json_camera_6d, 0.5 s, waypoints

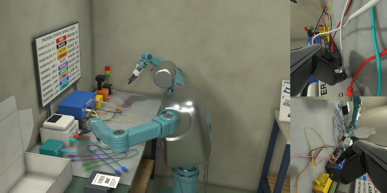R -110 -107 2159, -60 68 42, -20 38 -90, 15, tips 15 26 124, 15 68 125, 6 44 74. L -390 220 1817, -75 50 43, -22 41 -88, 5, tips 15 -33 124, 16 -61 125, 7 -45 65. Base. Camera 974, 4 -92 -40
{"right": {"position": [-0.110, -0.107, 2.159], "rotation": [0.776, 0.625, 0.088, -0.203, 0.380, -0.903], "gripper": 0.015, "thumb": [0.015, 0.026, 0.124], "index": [0.015, 0.068, 0.125], "middle": [0.006, 0.044, 0.074]}, "left": {"position": [-0.390, 0.220, 1.817], "rotation": [0.621, 0.759, 0.197, -0.225, 0.413, -0.882], "gripper": 0.005, "thumb": [0.015, -0.033, 0.124], "index": [0.016, -0.061, 0.125], "middle": [0.007, -0.045, 0.065]}, "base": [0.000, 0.000, 0.000]}

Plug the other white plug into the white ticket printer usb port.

{"right": {"position": [-0.110, -0.107, 2.159], "rotation": [0.776, 0.625, 0.089, -0.203, 0.380, -0.903], "gripper": 0.015, "thumb": [0.015, 0.026, 0.124], "index": [0.015, 0.067, 0.125], "middle": [0.006, 0.044, 0.074]}, "left": {"position": [-0.395, 0.219, 1.819], "rotation": [0.606, 0.771, 0.198, -0.226, 0.405, -0.886], "gripper": 0.000, "thumb": [0.016, -0.039, 0.122], "index": [0.016, -0.054, 0.123], "middle": [0.007, -0.045, 0.064]}, "base": [0.000, 0.000, 0.000]}
